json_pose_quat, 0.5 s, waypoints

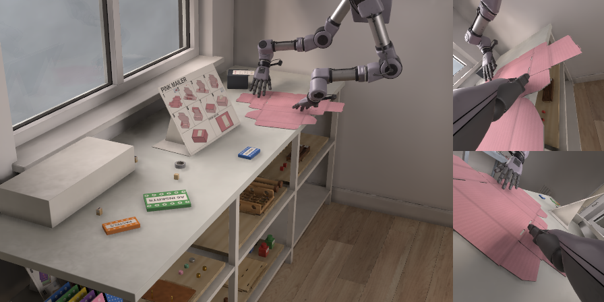R 486 -199 776, 1 6 -100, 4 100 6, 23, tips 56 104 74, 30 141 100, 5 143 112, -20 144 98, -44 119 89. L 224 135 775, 3 -5 -100, -38 92 -5, 25, tips 56 -103 74, 30 -142 99, 5 -145 111, -20 -144 97, -45 -123 84. Base. Camera 127 2822 1793, 16 -90 -41, -98 -18 1
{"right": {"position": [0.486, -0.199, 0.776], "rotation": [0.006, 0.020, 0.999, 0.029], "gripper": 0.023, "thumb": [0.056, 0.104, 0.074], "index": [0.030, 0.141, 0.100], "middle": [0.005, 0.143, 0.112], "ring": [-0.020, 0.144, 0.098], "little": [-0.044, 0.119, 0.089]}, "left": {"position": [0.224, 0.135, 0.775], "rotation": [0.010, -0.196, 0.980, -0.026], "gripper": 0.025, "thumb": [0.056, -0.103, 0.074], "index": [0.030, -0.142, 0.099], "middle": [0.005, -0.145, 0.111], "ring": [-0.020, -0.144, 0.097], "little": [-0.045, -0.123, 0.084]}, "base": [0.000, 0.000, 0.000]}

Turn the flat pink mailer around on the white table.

{"right": {"position": [0.375, -0.197, 0.798], "rotation": [0.000, 0.177, 0.984, 0.000], "gripper": 0.029, "index": [0.030, 0.144, 0.096], "middle": [0.005, 0.153, 0.103], "little": [-0.044, 0.122, 0.086]}, "left": {"position": [0.310, 0.125, 0.798], "rotation": [0.000, -0.105, 0.994, 0.001], "gripper": 0.026, "thumb": [0.057, -0.103, 0.075], "index": [0.030, -0.144, 0.096], "middle": [0.005, -0.149, 0.106], "ring": [-0.020, -0.145, 0.097], "little": [-0.044, -0.124, 0.084]}, "base": [0.000, 0.000, -0.001]}
